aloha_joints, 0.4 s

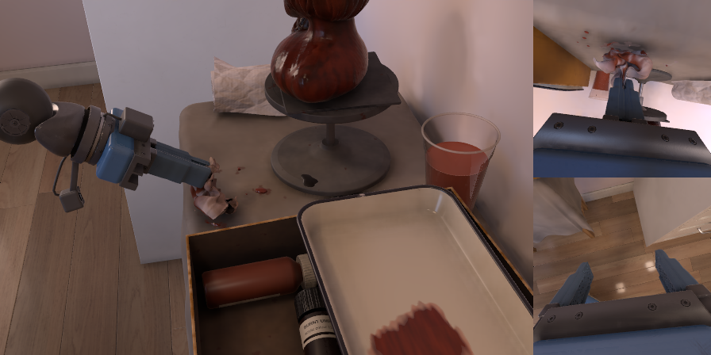R joints -22 17 101 4 -89 161, 582 6 146, 42 25 -87, 65 -76 10, 94. L joints 51 -5 100 9 -37 -10, 418 601 65, 60 60 -52, -71 71 0, 3. Torso joints 652. Camera 902 124 540, -50 64 -59, 81 59 -5
[0.891, -0.093, 1.748, 0.151, -0.639, -0.174, 0.03, -0.385, 0.301, 1.769, 0.075, -1.558, 2.812, 1.00, 0.652]

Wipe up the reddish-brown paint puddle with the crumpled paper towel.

[0.895, -0.067, 1.806, 0.132, -0.757, -0.156, 0.06, -0.385, 0.301, 1.768, 0.075, -1.558, 2.812, 1.00, 0.652]
